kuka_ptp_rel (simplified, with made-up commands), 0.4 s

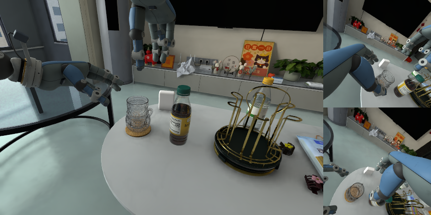R joints 132 -23 2 90 -23 -6 46, 796 -74 292, 0 -3 -100, 100 -2 0, 106, tips 27 9 198, 42 140 200, 11 141 200, -19 64 106. L joints 85 38 51 106 -23 44 11, 727 60 169, 31 -80 -51, -93 -36 0, 126, tips 26 2 198, 42 -150 200, 11 -151 199, -19 -65 106. Torso joints 127. Camera 300 -336 408, 81 35 -48, 41 -91 4

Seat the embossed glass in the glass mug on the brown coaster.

R: GRIP(105.8)
